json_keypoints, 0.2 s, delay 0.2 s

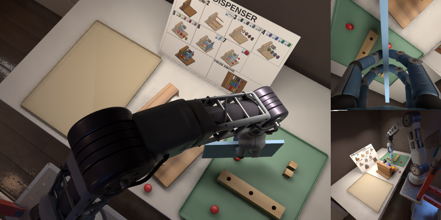R 757 -269 184, -2 -4 -100, 81 58 -4, 3, tips 18 -9 146, 18 10 146, -18 11 145, -18 -9 146. Base. Camera 414 -245 1124, 30 22 -93, 57 -82 -1
{"arm": {"points": [759.5, -263.8, 303.5, 747.5, -275.4, 184.1, 766.6, -261.9, 183.2], "thumb": [18.5, -9.0, 146.0], "index": [18.4, 10.4, 146.4], "middle": [-18.4, 10.7, 145.5], "ring": [-18.4, -8.8, 146.1]}, "base": [0.0, 0.0, 0.000]}

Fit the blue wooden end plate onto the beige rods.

{"arm": {"points": [724.0, -208.7, 301.9, 715.1, -223.5, 182.8, 727.0, -207.5, 181.6], "thumb": [18.5, 14.5, 132.6], "index": [18.4, -24.3, 125.1], "middle": [-18.4, -20.8, 126.4], "ring": [-18.4, 23.9, 125.0]}, "base": [0.0, 0.1, 0.000]}
